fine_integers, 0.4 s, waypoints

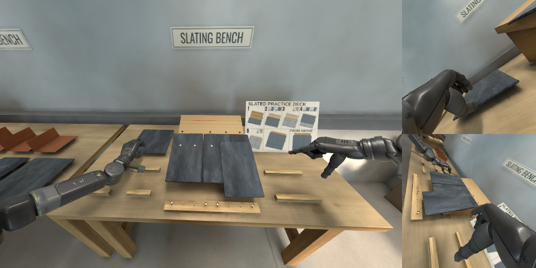R 488 -349 980, 19 24 -95, 60 73 31, 72, tips 15 -12 123, 15 106 124, 6 44 75, -10 40 66, -22 38 60. L 686 361 845, 73 1 -68, -68 -1 -73, 29, tips 15 -25 124, 21 -69 125, 4 -69 125, -12 -70 121, -28 -71 109. Base. Head 3 28. Camera 139 4 1330, 83 5 -56, 5 -100 -1
48794,-34916,98011,10109,28294,4538,7165,1505,-1192,12310,1513,10586,12362,605,4360,7450,-1008,4040,6586,-2156,3847,5974,68598,36149,84482,-17437,17274,-7485,2937,1508,-2461,12401,2096,-6877,12525,410,-6919,12507,-1224,-6991,12117,-2751,-7131,10949,0,0,0,513,4885

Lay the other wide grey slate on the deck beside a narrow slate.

48790,-34922,98014,10101,28280,4538,7142,1478,-1151,12307,1519,10600,12365,618,4329,7395,-1011,4047,6584,-2127,3851,5974,70325,36435,81188,-17434,17274,-7482,2890,1520,-2444,12403,2173,-6892,12526,413,-6904,12501,-1231,-6926,12119,-2794,-7161,10954,4,2,2,510,4888
